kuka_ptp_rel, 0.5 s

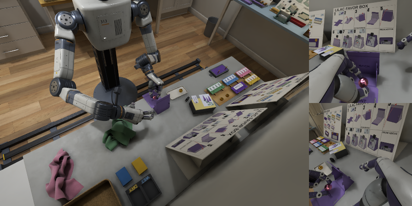R joints 52 29 -35 77 92 -69 13, 624 -83 111, -35 68 -65, 89 46 1, 96, tips 15 -12 123, 23 103 125, 7 106 125, -10 40 66, -21 39 60. L joints 21 12 -40 121 -20 -82 80, 558 44 57, 51 -36 -78, -81 -52 -28, 10, tips 16 -29 125, 16 -65 125, 7 -44 68, -10 -41 60, -22 -40 55. Torso joints 583. Base. Camera 964 -326 802, -41 38 -83, 55 83 11

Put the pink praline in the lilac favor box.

R: PTP_REL {A1 0.06, A2 -0.04, A3 0.03, A4 -0.23, A5 0.09, A6 -0.07, A7 -0.14}
L: PTP_REL {A1 2.36, A2 -0.92, A3 -3.38, A4 -4.73, A5 -4.70, A6 -2.54, A7 6.68}
L: GRIP(0.0)
